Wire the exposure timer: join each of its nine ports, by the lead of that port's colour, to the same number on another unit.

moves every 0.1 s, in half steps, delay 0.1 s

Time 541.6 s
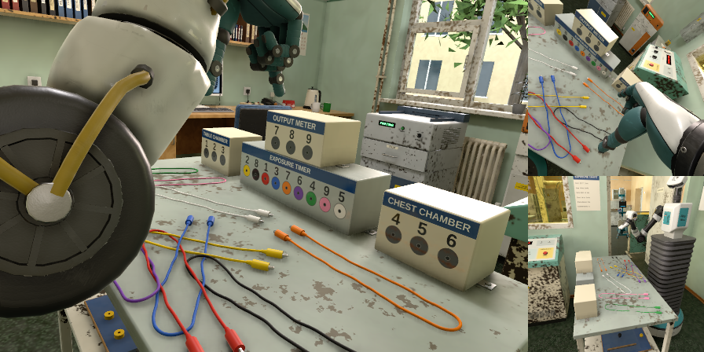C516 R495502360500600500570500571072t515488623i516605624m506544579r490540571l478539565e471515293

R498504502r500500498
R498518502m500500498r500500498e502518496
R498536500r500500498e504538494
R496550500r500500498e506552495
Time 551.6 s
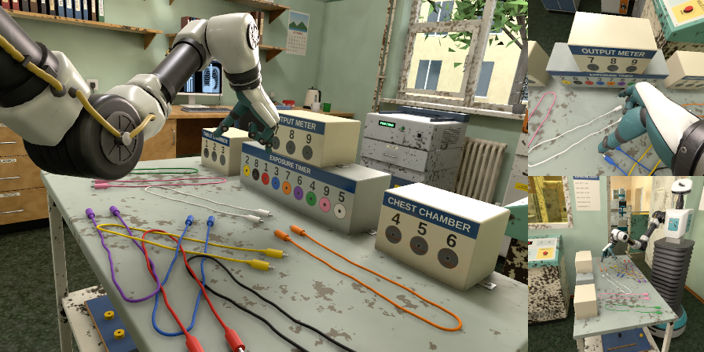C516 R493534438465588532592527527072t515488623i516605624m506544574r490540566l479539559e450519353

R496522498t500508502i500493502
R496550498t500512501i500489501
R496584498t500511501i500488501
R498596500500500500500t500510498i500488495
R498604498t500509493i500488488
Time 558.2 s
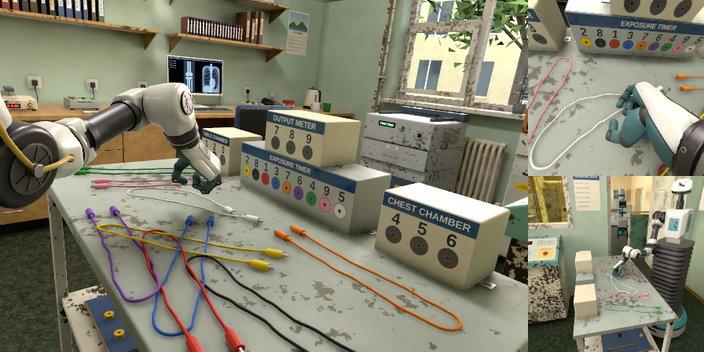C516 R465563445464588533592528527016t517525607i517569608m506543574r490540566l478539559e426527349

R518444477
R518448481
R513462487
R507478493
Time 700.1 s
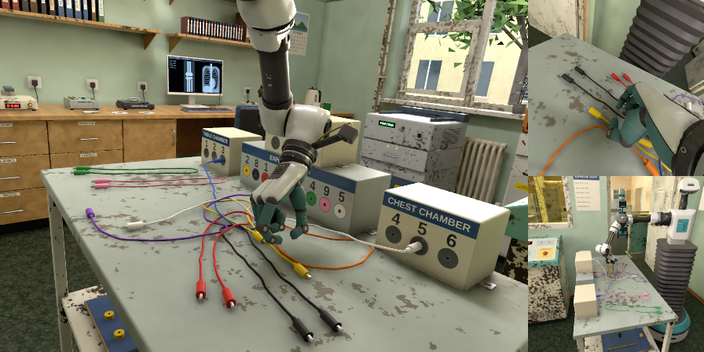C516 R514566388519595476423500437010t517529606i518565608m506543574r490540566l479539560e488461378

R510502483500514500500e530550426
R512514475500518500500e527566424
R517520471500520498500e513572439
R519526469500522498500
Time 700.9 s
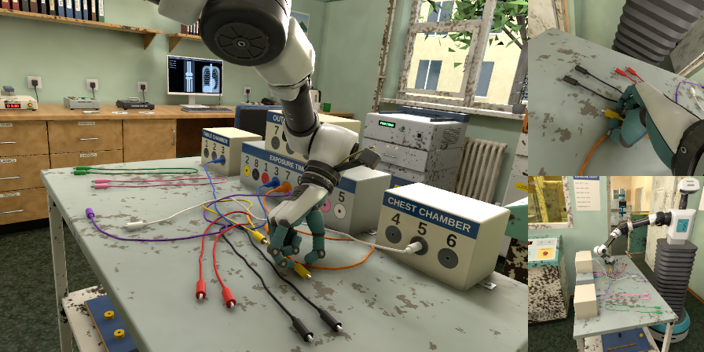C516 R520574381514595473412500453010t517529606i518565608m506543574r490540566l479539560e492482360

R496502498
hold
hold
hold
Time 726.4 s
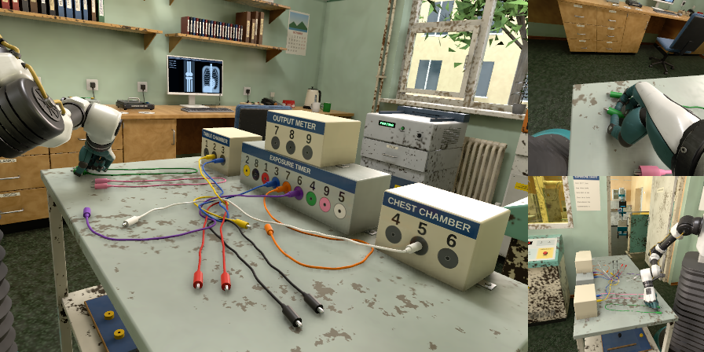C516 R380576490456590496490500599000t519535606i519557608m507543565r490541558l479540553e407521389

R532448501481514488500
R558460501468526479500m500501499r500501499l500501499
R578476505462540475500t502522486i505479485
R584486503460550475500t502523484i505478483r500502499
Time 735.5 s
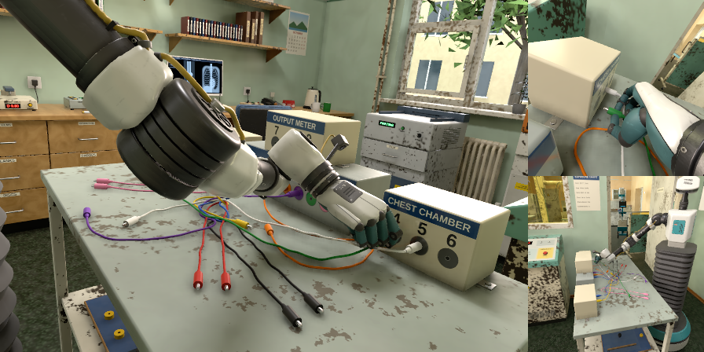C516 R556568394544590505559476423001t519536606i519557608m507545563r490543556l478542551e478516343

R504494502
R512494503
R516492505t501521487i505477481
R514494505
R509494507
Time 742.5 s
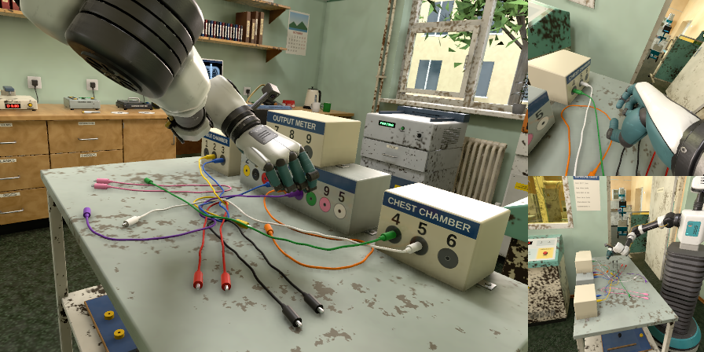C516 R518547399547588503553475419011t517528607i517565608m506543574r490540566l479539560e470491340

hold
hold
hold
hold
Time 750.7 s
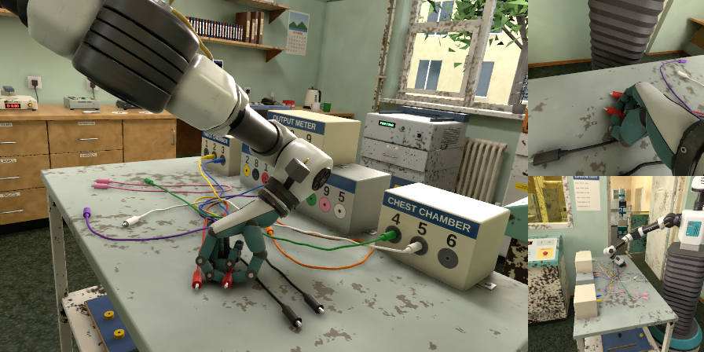C516 R492576370498590456400500506000t519535605i519558607m506543569r490540562l479539555e466495347

Rt500509495i502490495m500500497r500500497l500500498
Rm500500497l500500498
Rt501510494m500500497r500501497l500501498
hold
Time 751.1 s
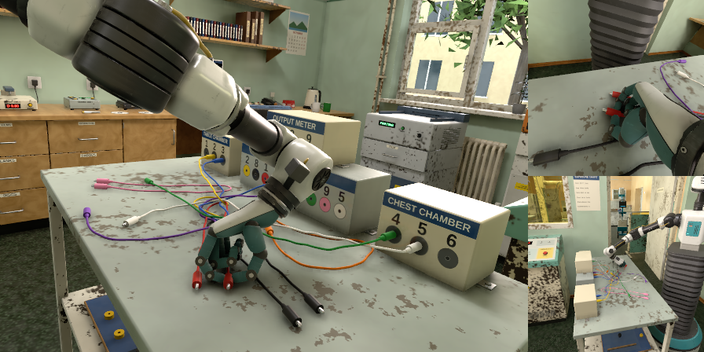C516 R492576370498590456400500506001t518535606i520558608m506543566r491540558l479539553e466495347

R496492500m500501498l500501499
R496470504498502498500
R491448513499502494500r499502499l500501499
R478444548495508486500t502512494i501488494m500501499
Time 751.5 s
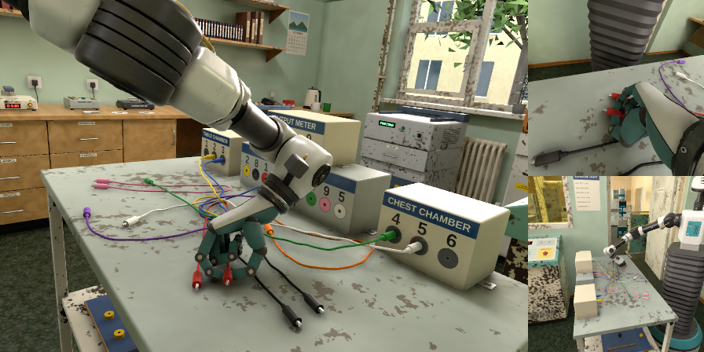C516 R492574370498590456400501506001t518535606i520558608m506544563r491541557l479541552e467493346

R463460585490516475500t502513493i501487493
R460474617491530465500t502514492i500486492r500501500
R467480628493542459500t502513493i497489493r500501499
R481480625500556458500t502512494i502489494
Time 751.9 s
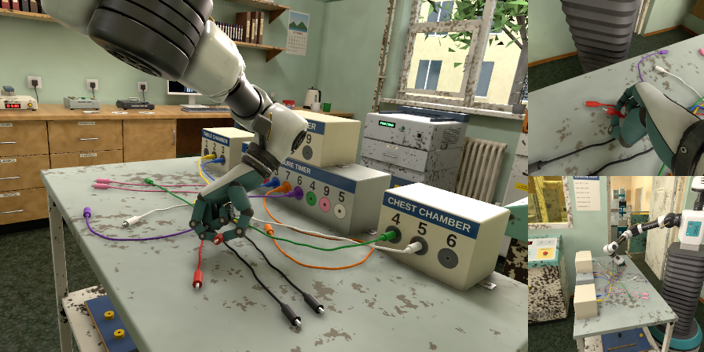C516 R487566384507587451403517516001t518535606i519557608m506545563r490542556l478542551e470487347

R494480612504562458500t502514492i503487492
R504476597505564460500t502517490i503485490
R507472585505566464500t502519488i504483488
R508470571505566468500t502521486i504481486
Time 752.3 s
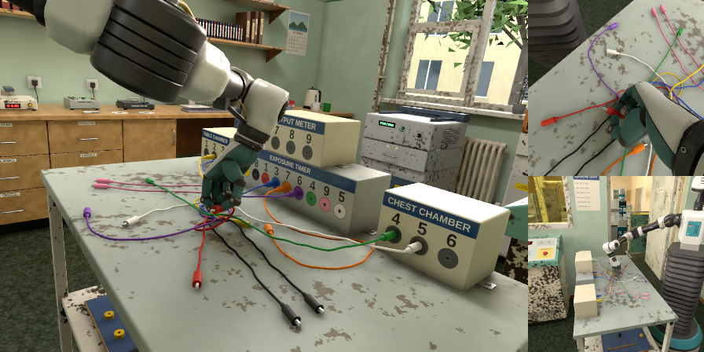C516 R486563407511584447425542551001t519535606i519557607m506545562r490543555l478542551e467493353

R511470563505566470500t503523484i505479484
R512472553502564472500
R510474547502562472500t502523485
R509476539500562474500
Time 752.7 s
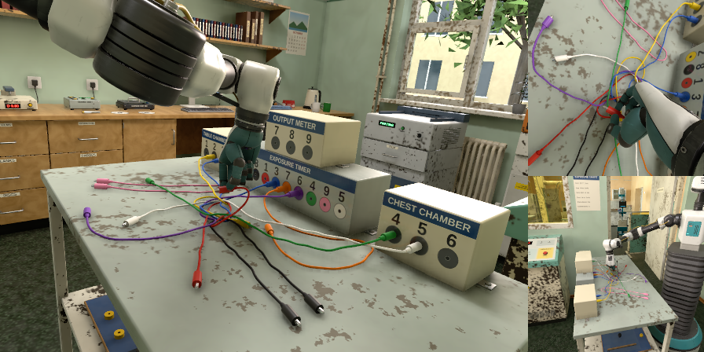C516 R488557422503584446471553580001t519536605i518557607m506545562r490543555l478542551e467494355

R509478533500562476500
R510484527500564478500
R508488521500564476500
R505492514498564476500
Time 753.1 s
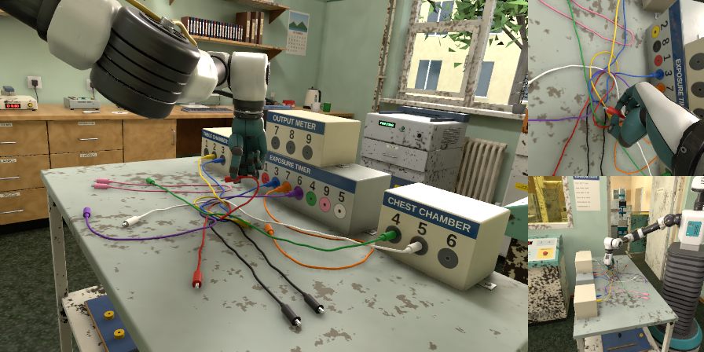C516 R490554428495584446510554584001t519536605i518557607m506545562r490543555l478542551e465498357

R503494510498564478500
R503496508500566478500
R505498506502568476500
R505498506504570474500
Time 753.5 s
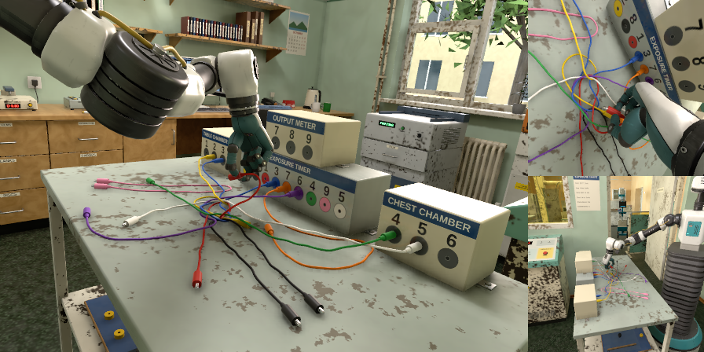C516 R491553431484586451558548566001t519536605i518557607m506545562r490543555l478542551e461504361

R503498506506572472500
R503496506508570473500
R502498504511570471500
R502500504513570469500
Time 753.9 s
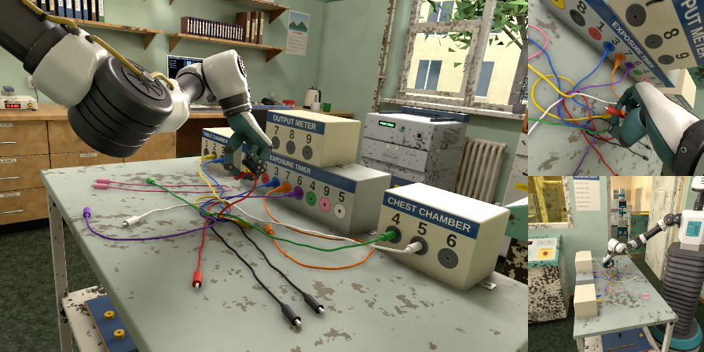C516 R492553433479592465590532531001t519536605i518557607m506545562r490543555l478542551e455511364

R500500504515568467500
R499500506519566465500
R498500504521564462500
R496502502524562460500
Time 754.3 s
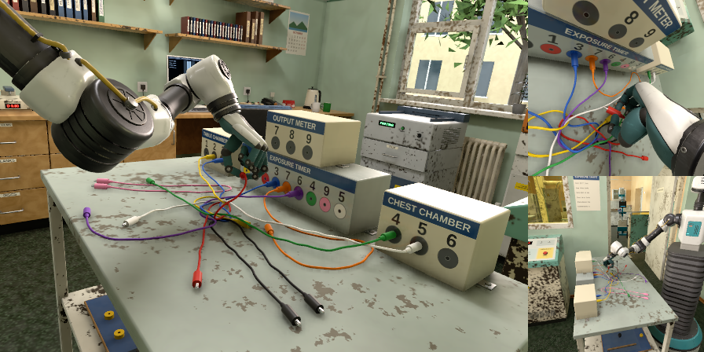C516 R493554435489598485599509488001t519536605i518557607m506545562r490543555l478542551e448518369

R494502501526560458500
R492500501528558458500
R488500499528558456500
R486498497526552458500
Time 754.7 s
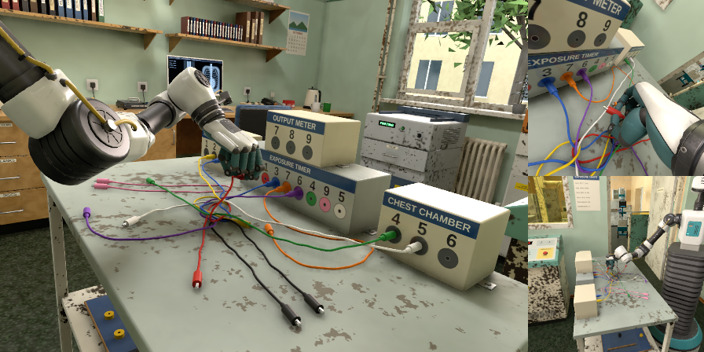C516 R493555436515599502585488448001t519536605i518557607m506545562r490543555l478542551e438525372

R486498497521544462500
R490498499515532469500
R494498499508522479500
R496498500503512488500
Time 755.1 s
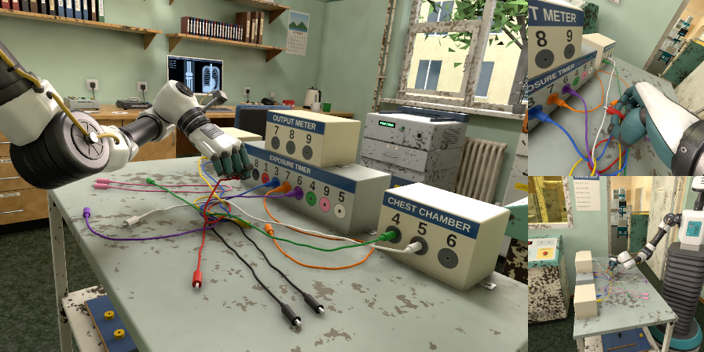C516 R492555436540591507563478425001t519536605i518557607m506545562r490543555l478542551e430529376

hold
hold
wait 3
R500496498
hold
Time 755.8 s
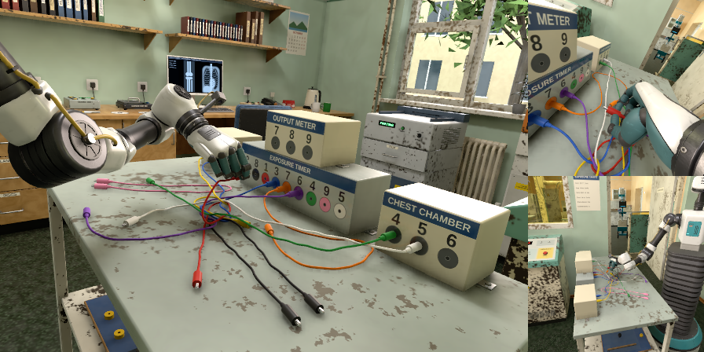C516 R492555436543590506559477423001t519536605i518557607m506545562r490543555l478542551e428530378

hold
hold
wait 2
Rt501522485 B503501500
B511502500
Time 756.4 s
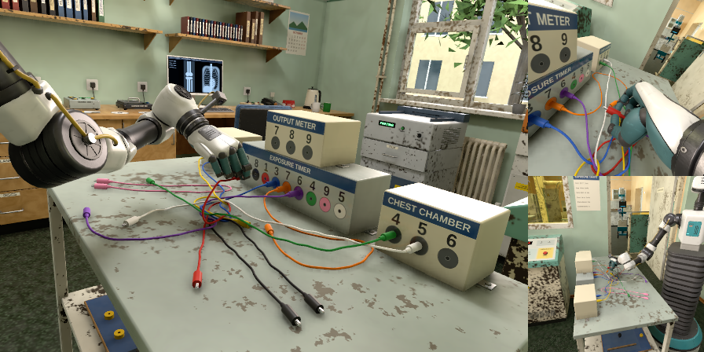C516 R492555435543590506559477423001t519536605i518557607m506545562r490543555l478542551e428530378

B522504500
R497500506 B533506500
B540507500
B543507500
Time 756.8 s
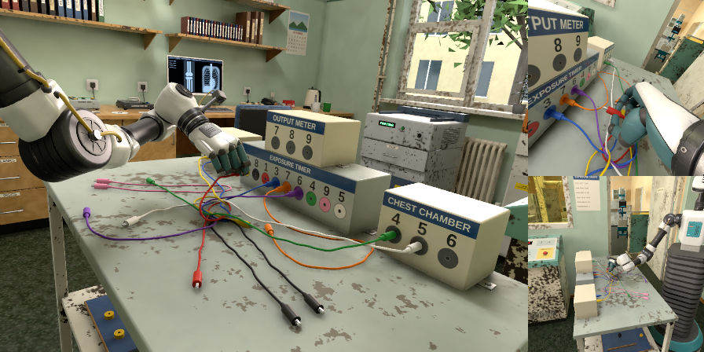C516 R491555445543590506559477423001t518536605i518557607m506545562r490543555l478542551e427530386

B540507500
B533506500
B523504500
B512502500
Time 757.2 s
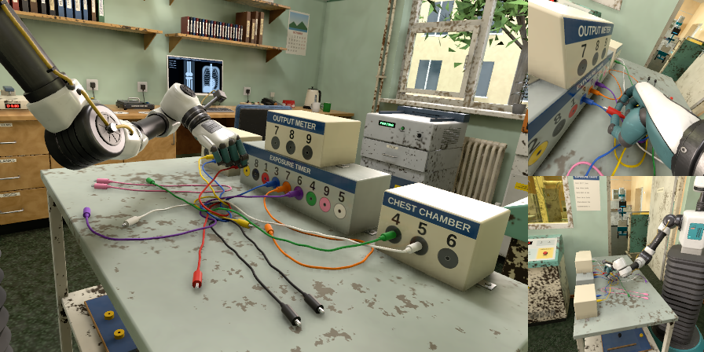C516 R489555462543590506559477423001t518536605i518557608m506545562r490543555l478542551e426530402

hold
hold
hold
hold
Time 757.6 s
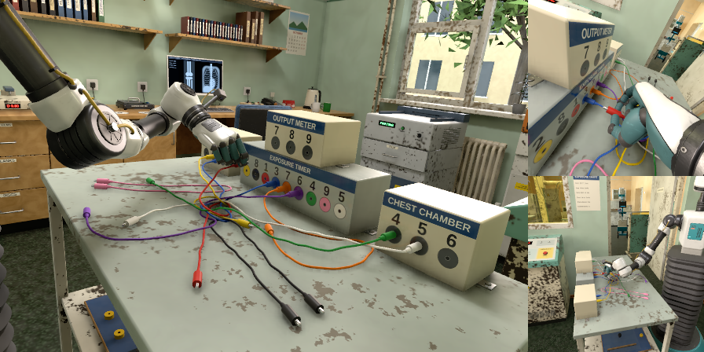C516 R489555462543590506559477423001t518536605i518557608m506545562r490543555l478542551e426530405

hold
hold
hold
hold
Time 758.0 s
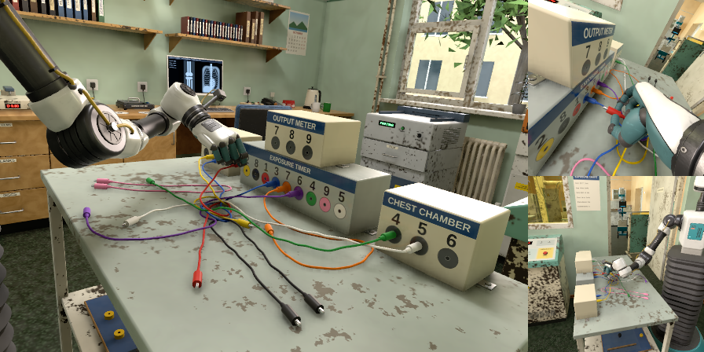C516 R489555463543590506559477423001t518536605i518557608m506545562r490543555l478542551e425530405

R508510503
R519524510502500500500
R530540521
R536548527
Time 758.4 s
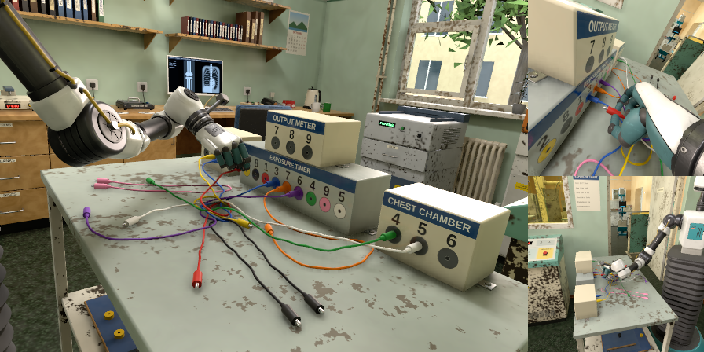C516 R492559464543590507559477423001t518536605i518557608m506545562r490543555l478542551e425529406

R532546527
R524532520
R511514509
Ri505478483
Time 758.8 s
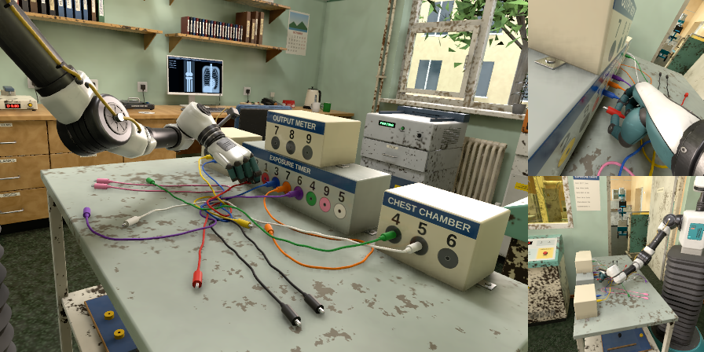C516 R498567469543590507559477423001t518536605i518557608m506545562r490543555l478542551e425526414

hold
hold
hold
Rt500520487i504480485
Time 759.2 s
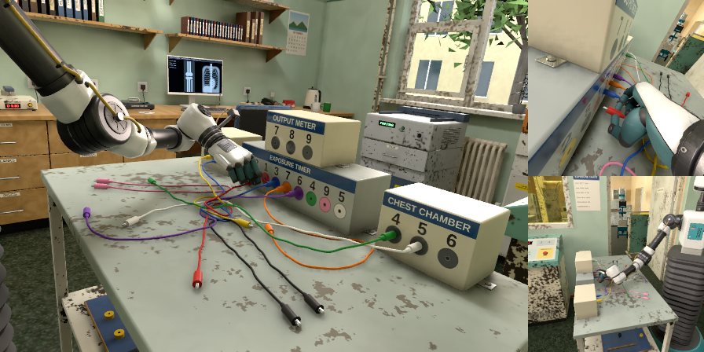C516 R498568469543590507559478423001t518536605i519557608m506545562r490543555l478542551e425526415

Rt500516490i504483488m500500499r500501499l500501499
Rt499511494i503487492m500501498
Rt499509495i502489493m500500499
R500496500
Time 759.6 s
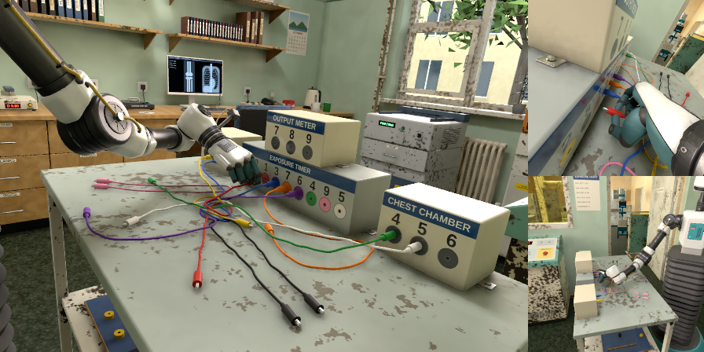C516 R498568469543590507559478423001t517535606i518557608m506546561r490544555l478542550e425526415

R504494502500498500500m500499501r500500501l500500501
R510494503
R512494503500498500500
R512494505500498500500
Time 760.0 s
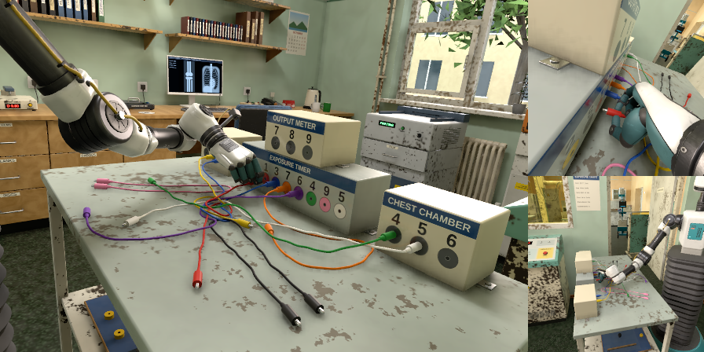C516 R500568470543590507560478423001t516535606i518557608m506545562r490544556l478543551e425526415

R510492505
R508494505
R504494504
R500492504
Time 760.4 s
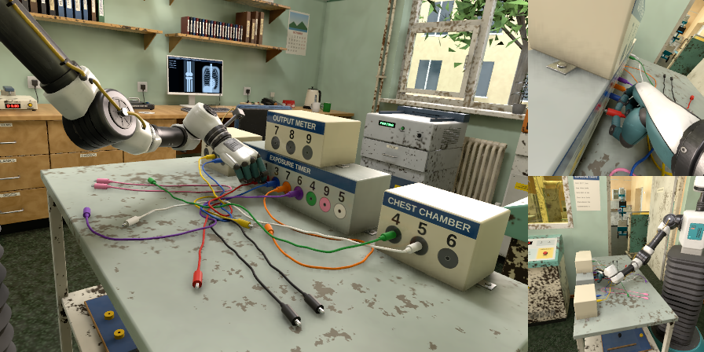C516 R502567471542590507561477424001t515535606i518557608m506545562r490544556l478543551e426524417

R497490506t503511494i503488492m500500501l501499500
Rt503514493i503486491
R502494504t504516491i504484489
R504494504t504518489i504482487
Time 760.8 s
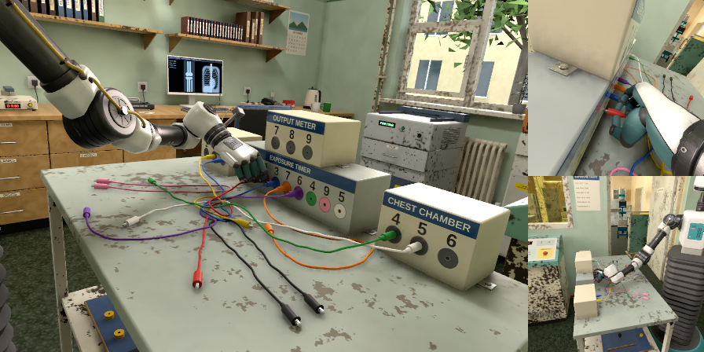C516 R502567471542590507560478424001t515535606i518557607m506545563r490544556l478542551e426524418

R507494509502508498500t504520487i504480485
R509492515504516496500t505523485i505478483
R510492519504516496500i505478484
R509492517502510498500t505522486
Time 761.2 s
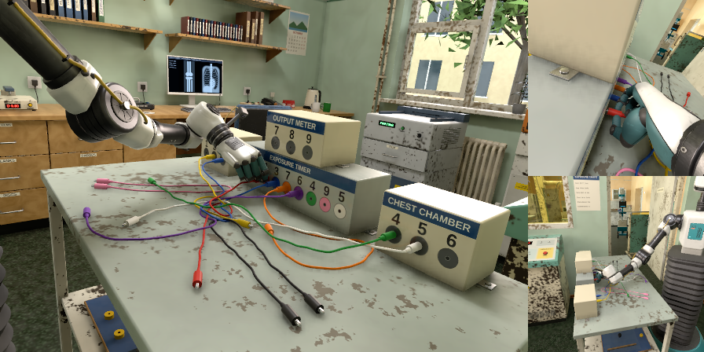C516 R503567472544590505555478419001t515536605i519558607m506545563r490544556l478542551e426522421

R511492515
R509492511
hold
hold
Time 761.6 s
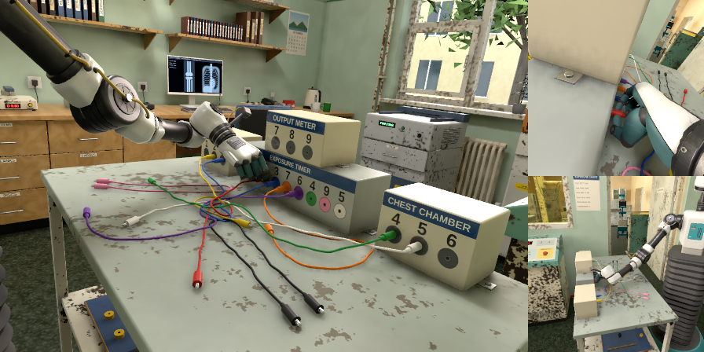C516 R504566473544590504552478418000t514536605i518558608m506545563r490544556l478542551e426518426

R501494506
R494494499
R492494499
hold
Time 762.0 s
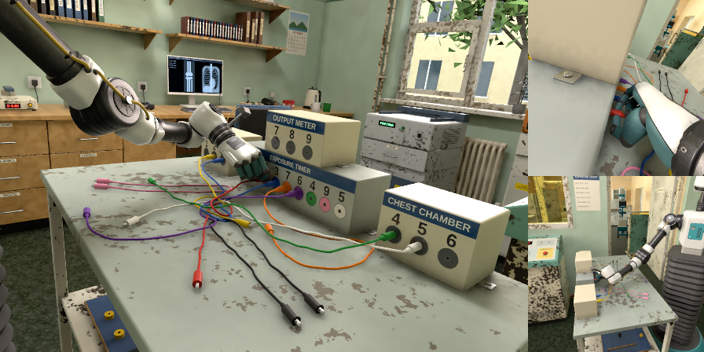C516 R503566473544589505552478418000t515536606i518558608m506545563r490544556l478542551e426519425

hold
R496494498
hold
hold
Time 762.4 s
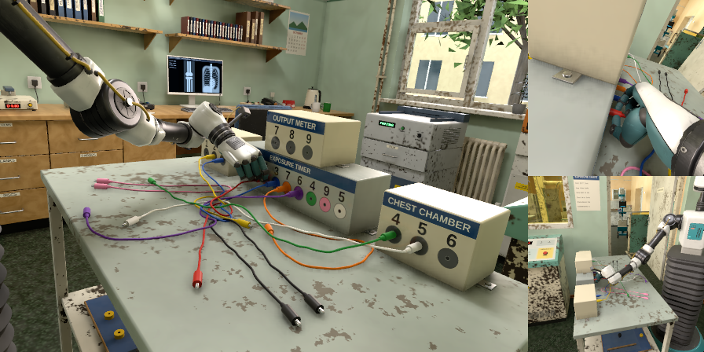C516 R503566473544590505552478418001t516536606i518557608m506545563r490544556l478542551e426520424

hold
R498496498
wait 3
Ri505479485
Rt502511494i502489494
Rt500499500i500499500
Rt500497500i500502500
Rt500495501i500504500
